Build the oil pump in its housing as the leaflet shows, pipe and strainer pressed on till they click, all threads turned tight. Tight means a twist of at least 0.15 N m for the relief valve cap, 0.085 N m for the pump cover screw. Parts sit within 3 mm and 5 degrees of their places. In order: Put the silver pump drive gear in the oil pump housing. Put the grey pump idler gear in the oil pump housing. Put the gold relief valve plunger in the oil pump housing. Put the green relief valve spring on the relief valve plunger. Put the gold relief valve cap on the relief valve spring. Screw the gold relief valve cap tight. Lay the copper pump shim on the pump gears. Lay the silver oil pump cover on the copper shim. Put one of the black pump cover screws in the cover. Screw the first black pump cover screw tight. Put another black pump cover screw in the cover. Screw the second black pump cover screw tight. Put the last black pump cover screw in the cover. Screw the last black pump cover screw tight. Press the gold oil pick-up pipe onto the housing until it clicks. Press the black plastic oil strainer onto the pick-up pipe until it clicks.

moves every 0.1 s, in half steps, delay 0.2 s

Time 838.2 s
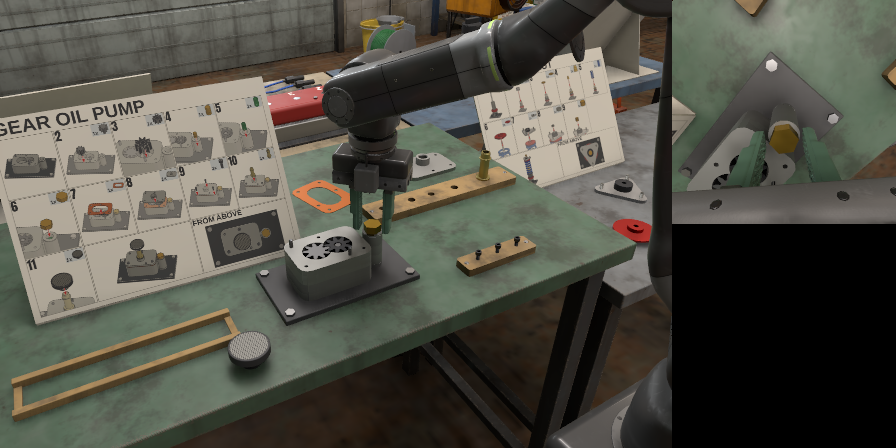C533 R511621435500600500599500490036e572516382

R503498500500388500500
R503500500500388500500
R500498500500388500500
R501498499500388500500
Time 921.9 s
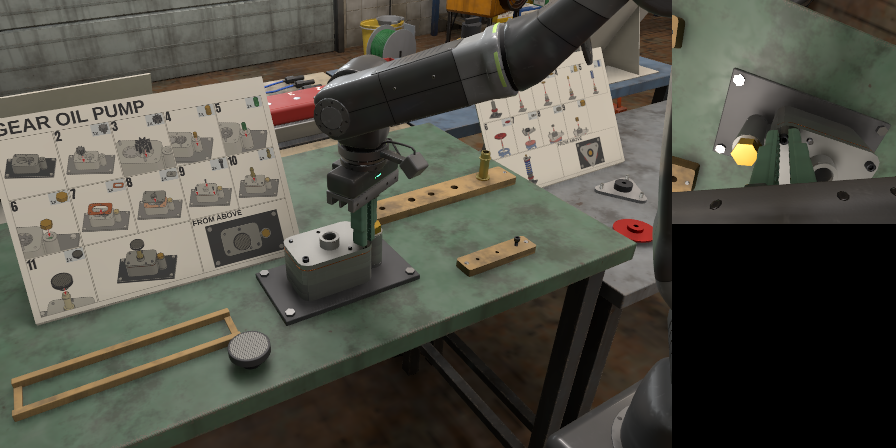C533 R508620425500600500438501421008e573515378

R503498500500594500500
R503498500500616500500
R503498500501620501500
R503498500501620501500
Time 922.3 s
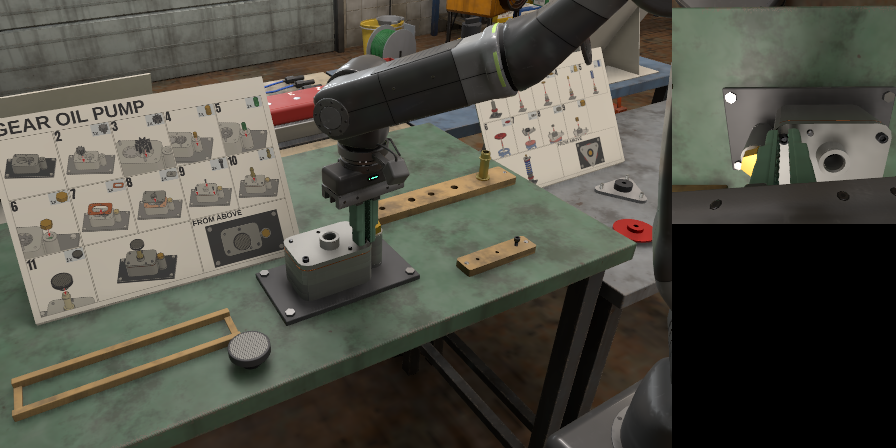C533 R508620425501600500409501457008e573515378

R503498500500620500500
R503498500500620500500
R503498500500618500500
R503498500500618500500
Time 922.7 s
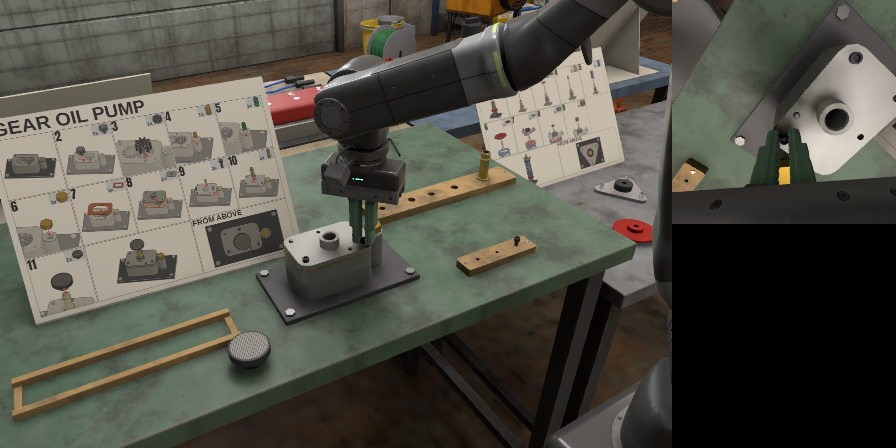C533 R508620425500600500416500554008e573515378

R504498499500620500500
R504498499500620500500
R504498499500620500500
R504498499500620500500
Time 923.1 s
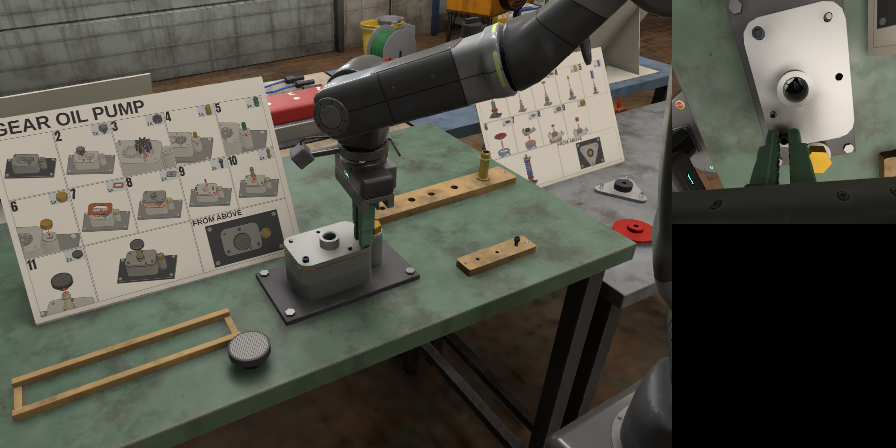C533 R508620425500600500488500599008e573515378

R504498499500620500500
R504498499500620500500
R504498499500620500500
R504498499500620500500
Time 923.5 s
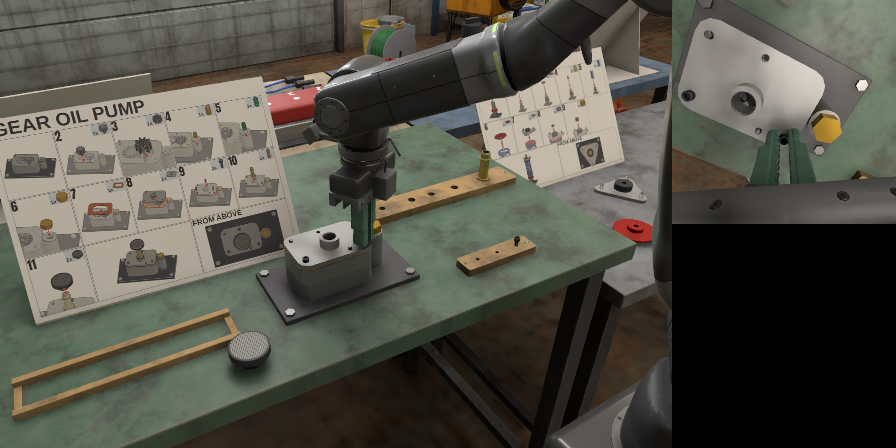C533 R508620425500600500570500572008e573515378

R504498499500620500500
R504498499500620500500
R504498499500620500500
R504498499500620500500
